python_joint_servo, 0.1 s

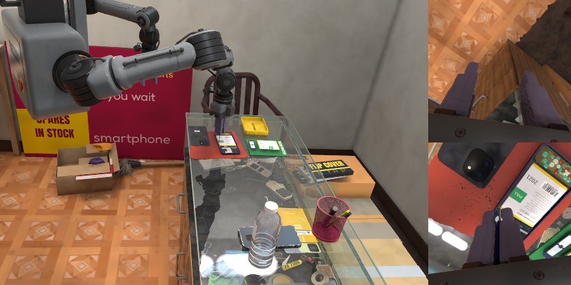R joints 115 31 -127 93 -65 20 -141, 537 -224 1031, 0 0 -100, 94 35 0, 9. L joints 107 46 -106 107 -84 10 60, 472 251 1061, 0 0 -100, 100 0 0, 50. Torso joints 461. Base. Camera -260 -1246 1723, 52 69 -50, 82 -56 9
right.servo_j([2.003, 0.536, -2.216, 1.623, -1.139, 0.346, -2.459])
right.gripper.move(0.009)
left.servo_j([1.872, 0.802, -1.842, 1.870, -1.462, 0.182, 1.052])
left.gripper.move(0.050)
torso.move(0.461)
base.move(0.000, 0.000, 0.000)

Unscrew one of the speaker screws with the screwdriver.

right.servo_j([1.964, 0.535, -2.158, 1.588, -1.185, 0.328, -2.152])
right.gripper.move(0.000)
